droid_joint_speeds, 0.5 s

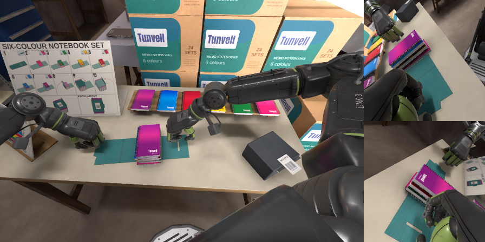R joints 97 63 -116 120 95 -35 -20, 393 -169 835, 1 1 -100, 36 93 1, 9, tips 16 19 106, 20 43 87, 6 44 74, -10 40 66, -22 39 60. L joints 74 32 -79 71 112 -79 -78, 502 111 828, 0 1 -100, 37 93 0, 4, tips 16 -19 106, 19 -33 76, 6 -43 74, -10 -40 66, -21 -39 60. Torso joints 355. Base. Camera 93 -35 1321, 59 -29 -75, -44 -90 0

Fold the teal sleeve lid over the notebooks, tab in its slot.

[-0.14, -0.04, -0.04, -0.07, -0.10, 0.10, -0.01, 0.95, 0.000, 0.000, 0.000, -0.001, -0.014, -0.017, 0.000, 0.000, 0.000, 0.000, 0.000, 0.000, 0.000, 0.000, 0.000, -0.10, -0.03, -0.01, -0.05, -0.05, 0.07, -0.06, 0.95, 0.000, 0.000, 0.000, 0.000, 0.000, 0.000, 0.000, 0.000, 0.000, 0.000, 0.000, 0.000, 0.000, 0.000, 0.000, 0.000, 0.000, 0.000, 0.000]
